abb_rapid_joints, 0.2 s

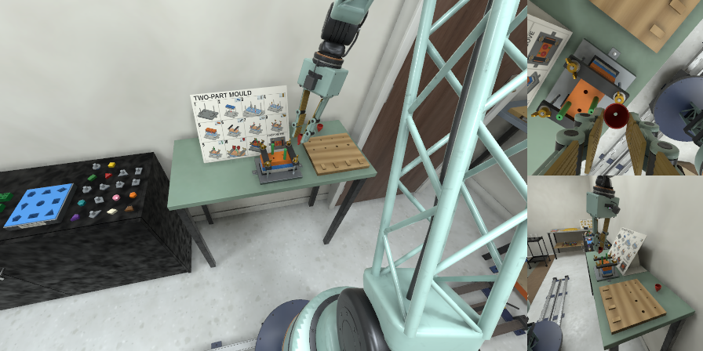R joints 12 27 114 15 50 39, 642 -67 225, -12 23 -97, -88 -48 0, 31. Torso joints 161. Camera 55 195 726, 63 -13 -76, -20 -98 0
MoveAbsJ [12.5,27.1,113.5,14.9,50.3,38.5], vmax, fine, tool0;
g_MoveTo 31.2;
Set_torso [160.7];

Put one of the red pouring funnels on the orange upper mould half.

MoveAbsJ [6.3,25.1,115.8,8.8,44.4,43.6], vmax, fine, tool0;
g_MoveTo 26.8;
